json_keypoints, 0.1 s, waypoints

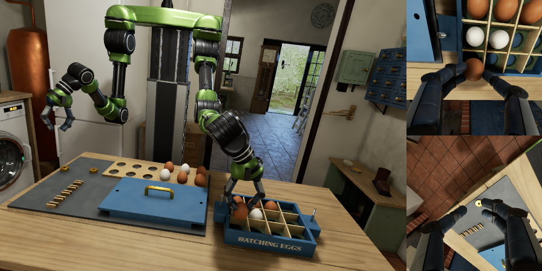R 468 -303 180, 11 -8 -99, -82 56 -14, 25, tips 0 -22 145, 12 20 146, -12 20 146. L 703 438 117, 0 6 -100, 1 100 6, 27, tips 0 22 145, 12 -22 147, -12 -22 147. Base. Camera 1275 336 501, -95 -6 -32, -10 99 12
{"right": {"points": [453.8, -293.0, 298.7, 486.1, -315.4, 183.1, 449.1, -290.2, 176.7], "thumb": [0.0, -21.8, 145.2], "index": [11.5, 20.5, 146.4], "middle": [-11.5, 20.5, 146.4]}, "left": {"points": [703.4, 430.4, 236.4, 703.3, 461.5, 118.1, 703.0, 414.7, 115.1], "thumb": [0.0, 22.4, 145.1], "index": [11.5, -21.5, 147.0], "middle": [-11.5, -21.6, 146.6]}, "base": [0.0, 0.0, 0.000]}

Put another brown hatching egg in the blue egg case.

{"right": {"points": [453.6, -295.3, 298.5, 486.0, -316.4, 182.7, 448.9, -291.1, 176.6], "thumb": [0.0, -22.1, 145.3], "index": [11.5, 20.5, 146.1], "middle": [-11.5, 20.5, 146.1]}, "left": {"points": [702.5, 429.8, 232.3, 703.2, 453.9, 113.6, 702.9, 421.5, 111.5], "thumb": [0.0, 14.3, 142.9], "index": [11.5, -13.9, 144.3], "middle": [-11.5, -15.7, 145.1]}, "base": [-0.4, -0.6, 0.000]}
